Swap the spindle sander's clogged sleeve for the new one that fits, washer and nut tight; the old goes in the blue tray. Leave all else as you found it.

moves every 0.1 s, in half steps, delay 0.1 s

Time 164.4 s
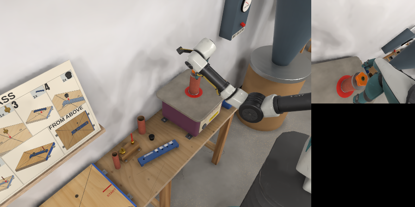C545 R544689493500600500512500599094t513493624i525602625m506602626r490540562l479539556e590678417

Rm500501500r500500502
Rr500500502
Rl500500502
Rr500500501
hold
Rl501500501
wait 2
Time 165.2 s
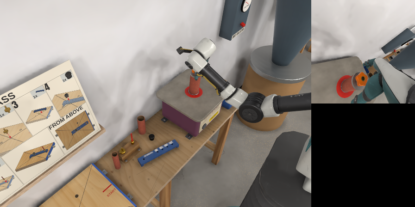C545 R544689493500600500512500599096t515488623i524606624m506607625r490541566l479539560e590678417

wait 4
R501486496500494500500
R501470496500486500500
R505454496502476501500
R513446494504468501500
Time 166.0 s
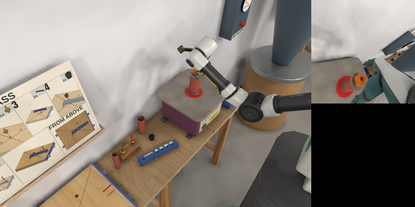C545 R543686493500600500506500600096t515488623i524606624m506607625r490541566l479539560e590677418

R527452492508464503500
R542466487510464507500
R550480486513464509500
R556484484515464510500
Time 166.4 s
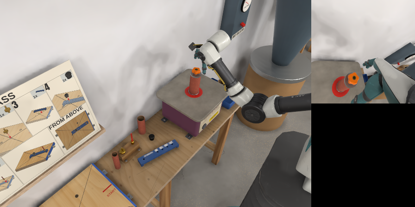C545 R549678492496600505482494598096t515488623i524606624m506607625r490541566l479539560e594680419

R556484484515466510500
R556484484515466510500
R554484483515466510500
R553484485515464510500
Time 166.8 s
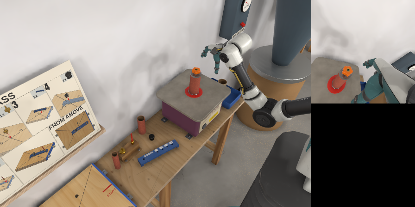C545 R560676490487598514460482590096t515488623i524606624m506607625r490541566l479539560e609690421

R553484485515466510500
R552484487515468510500
R547486488513470509500
R537488488509476508500
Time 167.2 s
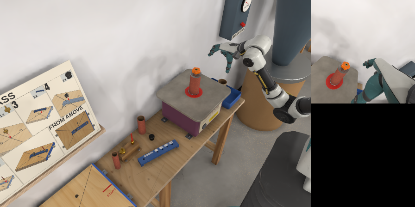C545 R570673488477595520443470576096t515488623i524606624m506607625r490541566l479539560e635694429

R522492488504484505500
hold
hold
hold
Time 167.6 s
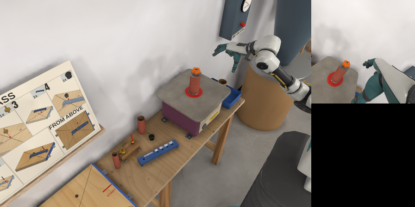C545 R574672487473594521436466569096t515488623i524606624m506607625r490541566l479539560e658688436

hold
hold
hold
R498498499
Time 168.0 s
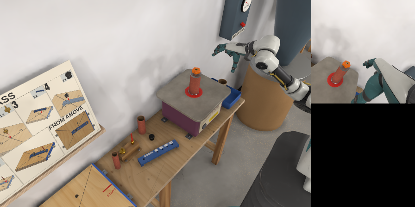C545 R574672487473594521437466570096t515488623i524606624m506607625r490541566l479539560e658688436

R497498501
R496498499
hold
hold
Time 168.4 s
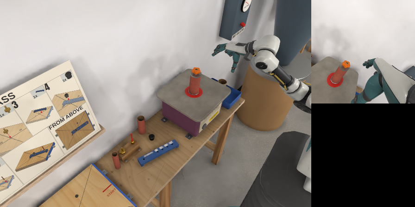C545 R574672487473594521437466570096t515488623i524606624m506607625r490541566l479539560e658688436

hold
hold
hold
hold
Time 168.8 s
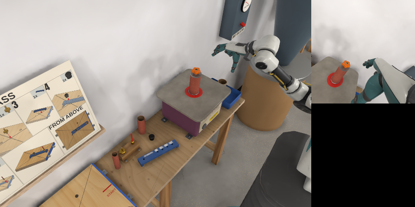C545 R574672487473594521437466570096t515488623i524606624m506607625r490541566l479539560e657688436

hold
hold
hold
hold
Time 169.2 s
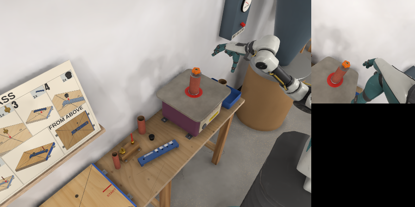C545 R574672487473594521437466570096t515488623i524606624m506607625r490541566l479539560e657688436

done
